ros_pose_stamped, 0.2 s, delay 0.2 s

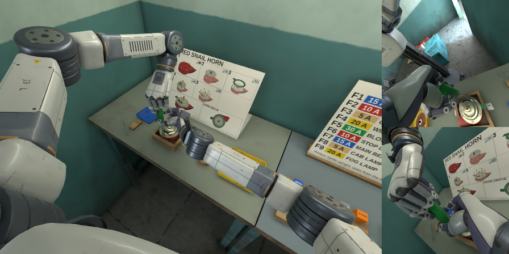R 520 333 164, -5 95 -31, 100 5 0, 17, tips 15 24 124, 15 69 126, 7 43 74, -10 40 66, -22 40 59. L 518 338 206, 0 0 -100, 100 5 0, 12, tips 15 -27 124, 16 -64 126, 7 -45 62, -10 -43 56, -22 -42 51. Base. Head 24 48. Camera 122 32 645, 61 27 -74, 41 -91 0
right_pose: {position: {x: 0.5202, y: 0.3328, z: 0.1642}, orientation: {x: -0.558, y: -0.586, z: -0.405, w: 0.427}}
right_gripper: {position: 0.0168}
right_thumb: {thumb_x: 0.0150, thumb_y: 0.0241, thumb_z: 0.1245}
right_index: {index_x: 0.0150, index_y: 0.0688, index_z: 0.1257}
right_middle: {middle_x: 0.0067, middle_y: 0.0431, middle_z: 0.0736}
right_ring: {ring_x: -0.0100, ring_y: 0.0402, ring_z: 0.0661}
right_little: {little_x: -0.0218, little_y: 0.0396, little_z: 0.0590}
left_pose: {position: {x: 0.5177, y: 0.3376, z: 0.2065}, orientation: {x: 0.690, y: 0.724, z: -0.002, w: 0.000}}
left_gripper: {position: 0.0122}
left_thumb: {thumb_x: 0.0153, thumb_y: -0.0274, thumb_z: 0.1241}
left_index: {index_x: 0.0156, index_y: -0.0641, index_z: 0.1257}
left_middle: {middle_x: 0.0067, middle_y: -0.0451, middle_z: 0.0622}
left_ring: {ring_x: -0.0099, ring_y: -0.0426, ring_z: 0.0560}
left_little: {little_x: -0.0219, little_y: -0.0421, little_z: 0.0506}
base: {forward: 0.0000, left: 0.0000, turn_left: 0.000}
head: {pan: 0.420, tilt: 0.838}

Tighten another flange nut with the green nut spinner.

right_pose: {position: {x: 0.5202, y: 0.3330, z: 0.1641}, orientation: {x: -0.558, y: -0.585, z: -0.405, w: 0.426}}
right_gripper: {position: 0.0101}
right_thumb: {thumb_x: 0.0150, thumb_y: 0.0263, thumb_z: 0.1235}
right_index: {index_x: 0.0151, index_y: 0.0614, index_z: 0.1256}
right_middle: {middle_x: 0.0067, middle_y: 0.0432, middle_z: 0.0738}
right_ring: {ring_x: -0.0096, ring_y: 0.0403, ring_z: 0.0656}
right_little: {little_x: -0.0216, little_y: 0.0396, little_z: 0.0591}
left_pose: {position: {x: 0.5177, y: 0.3379, z: 0.2063}, orientation: {x: 0.690, y: 0.724, z: -0.002, w: 0.000}}
left_gripper: {position: 0.0252}
left_thumb: {thumb_x: 0.0152, thumb_y: -0.0168, thumb_z: 0.1242}
left_index: {index_x: 0.0156, index_y: -0.0746, index_z: 0.1257}
left_middle: {middle_x: 0.0067, middle_y: -0.0441, middle_z: 0.0672}
left_ring: {ring_x: -0.0098, ring_y: -0.0407, ring_z: 0.0580}
left_little: {little_x: -0.0219, little_y: -0.0411, little_z: 0.0516}
head: {pan: 0.418, tilt: 0.837}
